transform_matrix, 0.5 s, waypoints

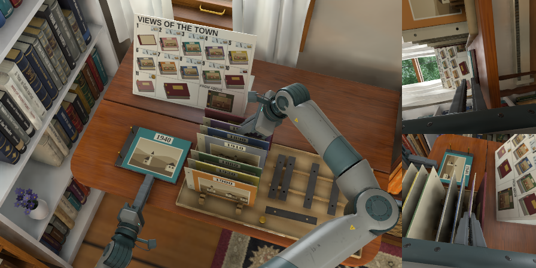R 582 -492 148, 30 40 -87, 80 -60 1, 4. L 574 -174 29, 80 -59 -6, -4 4 -100, 12. Base. Camera -27 -204 1305, 48 -12 -87, -32 -94 -4
right matrix: 0.516 0.802 0.301 0.582 0.697 -0.598 0.396 -0.492 0.497 0.006 -0.868 0.148; gripper: 0.004
left matrix: -0.595 -0.040 0.803 0.574 -0.804 0.045 -0.593 -0.174 -0.012 -0.998 -0.059 0.029; gripper: 0.012
base: 0.000 0.000 0.000

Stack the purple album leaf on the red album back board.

right matrix: 0.516 0.802 0.302 0.582 0.697 -0.597 0.397 -0.492 0.498 0.006 -0.867 0.178; gripper: 0.000
left matrix: -0.595 -0.040 0.803 0.574 -0.804 0.045 -0.593 -0.174 -0.012 -0.998 -0.059 0.030
base: 0.000 0.001 -0.001
